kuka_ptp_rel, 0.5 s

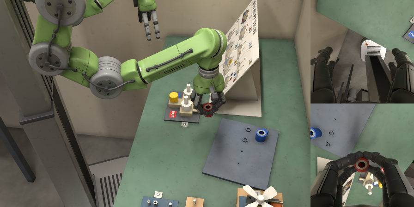R joints 10 -27 63 74 123 144 -59, 430 -258 128, 0 -1 -100, -99 12 0, 0, tips 20 -6 142, 18 8 143, -18 15 146, -18 -17 146. L joints 2 -53 82 88 110 160 -162, 349 206 190, 0 0 -100, 0 -100 0, 126, tips 18 74 147, 18 -74 147, -18 -74 147, -18 74 147. Torso joints 831. Base. Camera 136 -987 908, 12 72 -69, 96 -25 -9

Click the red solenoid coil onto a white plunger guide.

R: PTP_REL {A1 -15.01, A2 -10.25, A3 7.96, A4 0.07, A5 2.91, A6 -3.91, A7 -33.76}
R: GRIP(0.5)
